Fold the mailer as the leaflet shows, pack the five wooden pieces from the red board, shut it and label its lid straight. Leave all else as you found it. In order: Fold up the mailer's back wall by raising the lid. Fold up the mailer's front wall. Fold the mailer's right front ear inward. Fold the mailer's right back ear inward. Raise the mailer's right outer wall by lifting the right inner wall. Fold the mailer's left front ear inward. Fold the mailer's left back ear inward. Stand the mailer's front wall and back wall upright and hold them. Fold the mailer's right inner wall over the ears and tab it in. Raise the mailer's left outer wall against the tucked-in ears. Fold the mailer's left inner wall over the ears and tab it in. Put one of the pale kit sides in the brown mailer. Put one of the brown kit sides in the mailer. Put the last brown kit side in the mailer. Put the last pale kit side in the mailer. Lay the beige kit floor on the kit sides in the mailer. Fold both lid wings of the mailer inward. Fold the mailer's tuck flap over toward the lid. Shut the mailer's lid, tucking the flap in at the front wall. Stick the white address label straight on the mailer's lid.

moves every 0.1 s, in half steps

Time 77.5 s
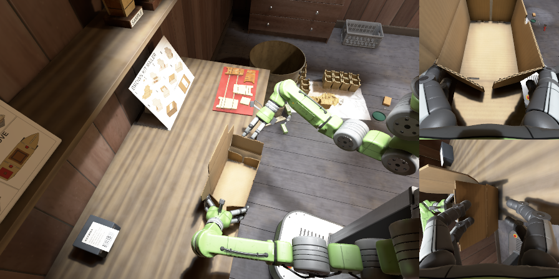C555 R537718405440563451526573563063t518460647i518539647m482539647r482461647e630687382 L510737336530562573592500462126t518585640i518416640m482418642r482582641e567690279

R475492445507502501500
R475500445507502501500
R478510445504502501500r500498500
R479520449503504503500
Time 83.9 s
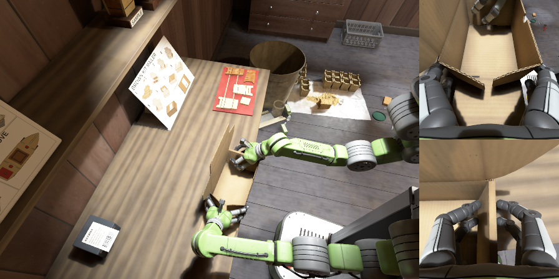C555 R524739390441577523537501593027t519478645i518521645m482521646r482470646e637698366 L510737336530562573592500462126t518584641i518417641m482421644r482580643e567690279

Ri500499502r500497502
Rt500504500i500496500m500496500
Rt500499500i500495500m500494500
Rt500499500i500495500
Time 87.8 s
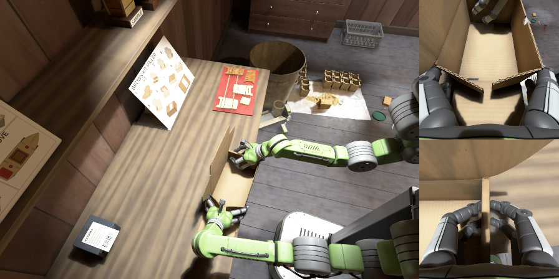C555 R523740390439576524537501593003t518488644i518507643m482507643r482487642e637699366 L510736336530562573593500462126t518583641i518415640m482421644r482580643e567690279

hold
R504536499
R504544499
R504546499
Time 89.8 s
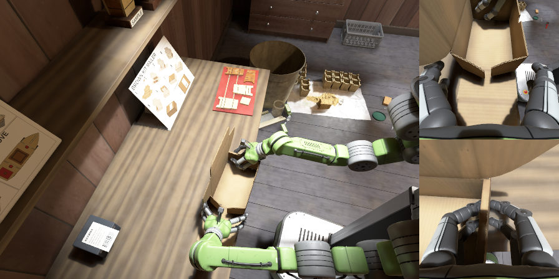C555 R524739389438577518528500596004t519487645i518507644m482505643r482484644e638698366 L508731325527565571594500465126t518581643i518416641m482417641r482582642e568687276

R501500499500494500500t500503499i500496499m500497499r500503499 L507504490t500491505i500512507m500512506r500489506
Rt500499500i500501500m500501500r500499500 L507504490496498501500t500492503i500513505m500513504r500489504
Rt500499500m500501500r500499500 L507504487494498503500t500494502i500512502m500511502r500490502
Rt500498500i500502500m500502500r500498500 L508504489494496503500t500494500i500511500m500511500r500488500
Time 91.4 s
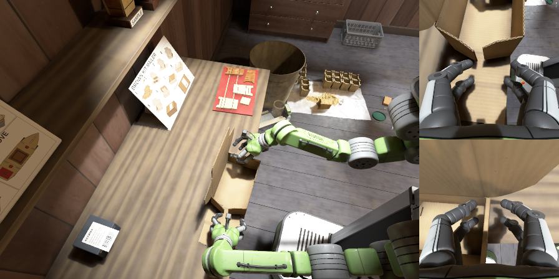C555 R524722389438577517526500597041t519471646i518528646m482529647r482471646e637694366 L512735316518576563596500473068t518545647i518461646m482461646r482539647e577689274

R503460500 Li500493500m500493500r500506500
Li500496500m500496500
hold
hold
hold
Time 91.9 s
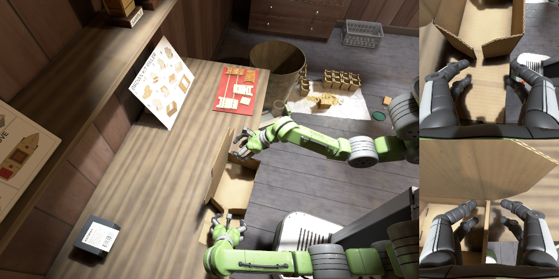C555 R524718389438577517526500596041t519471646i518528646m482529647r482471646e636692367 L512736315517577562596500474072t518544647i518456647m482456646r482543647e578690274

hold
hold
R503498503
hold
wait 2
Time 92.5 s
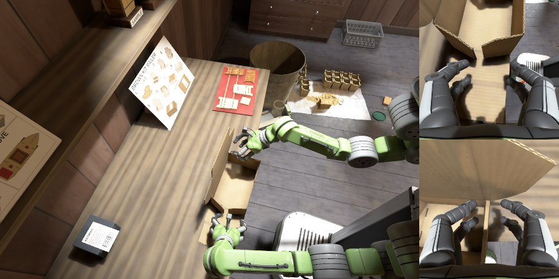C555 R524718389438577517526500596041t519471646i518528646m482529647r482471646e636692367 L512735315517577562596500474072t518544647i518456647m482456646r482543647e578690274

B498496504
B493485517
B487471531
B484464539
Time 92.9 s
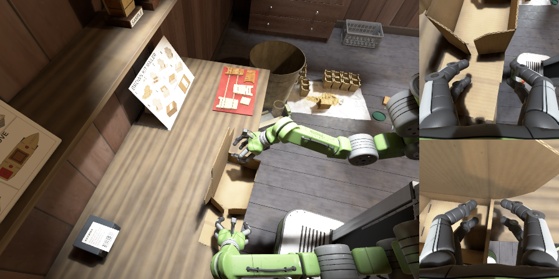C555 R525719387438577513520500598041t519471646i518528646m482529647r482471646e638692371 L517736312513577563598500480072t518544647i518456647m482456646r482543647e585690276

B486467535
B491479522
hold
R487504488
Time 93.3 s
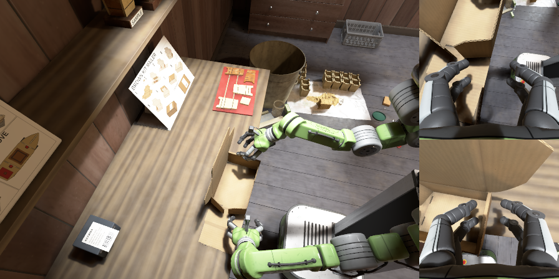C555 R529718388436577509515501599041t519471646i518528646m482529647r482471646e641692377 L525735313509577563599500485072t518544647i518456647m482456646r482544647e595690279

hold
hold
hold
hold
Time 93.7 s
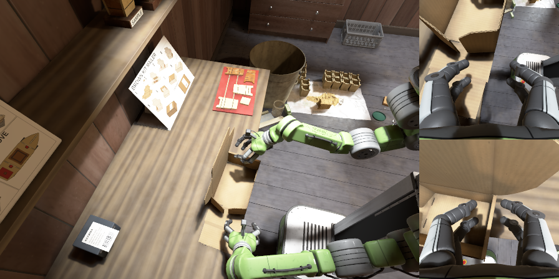C555 R527718386437577509515500599041t519471646i518528646m482529647r482471646e641692377 L524735311510577563599500485072t518544647i518456647m482456646r482544647e595690278

hold
hold
hold
hold
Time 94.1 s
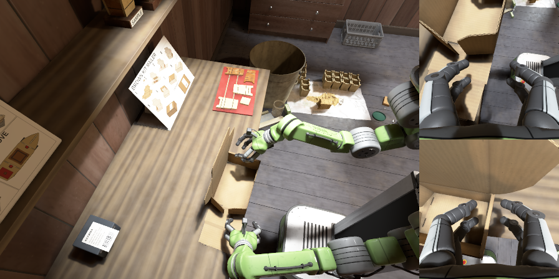C555 R527718387437577509515500599041t519471646i518528646m482529647r482471646e641692377 L524736312510577563599500485072t518544647i518456647m482456646r482544647e595690278

R505490457491508483500t500505500i500496500m500495500r500505500e465492494 L482498505500506500500
R508488422485516466500 L462496511500512500500
R498516421484520459500t500505500i500496500m500495500r500505500 L449496512500516500500
R490554441484520459500t500504500i500496500m500496500r500505500 L449498512500516500500
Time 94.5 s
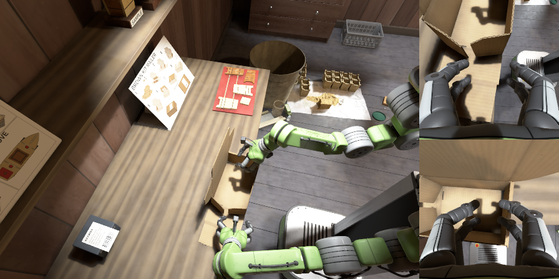C555 R528721373457590507527505596032t519477646i518525646m482524647r482476646e631688375 L516735314516577562597499476072t518544647i518456647m482456646r482544647e585687279

R485580464485516466500t500501500i500498500r500502500 L451500514501516501500
R486588483488512475500t500507498i500490497m500489497r500510497 L455498518500514503500
R490580493494506486500t499500500i500500501m500499500r500501500 L471494527499512501500
R494562497t500506499i500492498m500492498r500508498 L488494541499508501500
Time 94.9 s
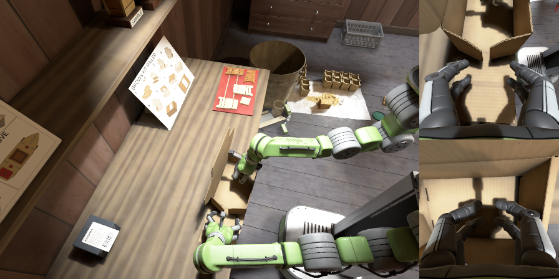C555 R525739369473596504535506593023t518480646i518520646m482518646r482481645e619686373 L507735318522576560594499466072t518544647i518456647m482456646r482544647e571682280

R499544499499500501500t500498501i500502501m500504501r500497501 L507496556
R501530501i500502501r500497501 L523498566
R504524501m500506503 L528498572500500500500
Ri500502501m500507504r500496502e501520501 L527500573e509504517
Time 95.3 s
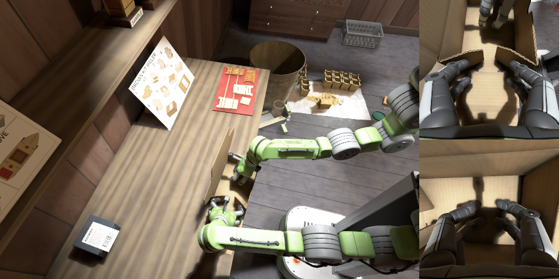C555 R524742369472596504535507593025t518479646i518521647m482516643r482482645e618688373 L512735332522577560594500465072t518544647i518456646m482456646r482544647e573683286

Rm500509505r500495502 L526500574t500500499
Rm500510505 L524500570
R506516500m500511506r500494503 L515500545
R506510500m500512506r500493503 L507500515t501501500
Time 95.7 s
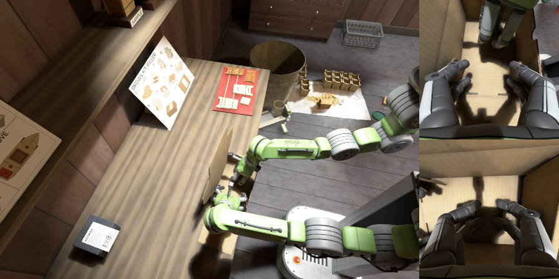C555 R524742369472596503535507593026t518479646i518521647m482516644r482481646e618689373 L516735344523577560594499465070t518543646i518457647m482456646r482544647e577684291

R504510499m500513506 L507500498501494501500t501501500
Rm500514506r500494502 L511498491501488501500i500498500
R504512501m500515506 L515498490500486500500t500501500
Rm500515505 L515500493500486500500r500502500
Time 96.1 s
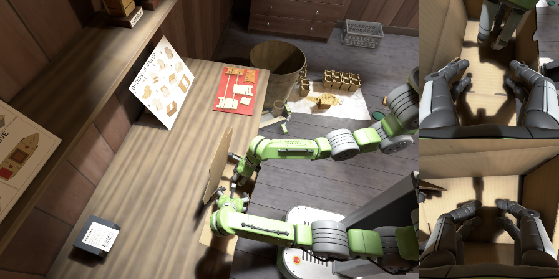C555 R524741368472596503535507593026t518479646i518521647m482518646r482475648e618689373 L518735342517577562596500473072t519544646i518456647m482456646r482541647e582686290

Rm500516505r500502499 L510500496500490500500r500503500
Rr500504498 L503500494r500504500
R501522504m500517504 L492500470
R501526504 L486500442r500505499
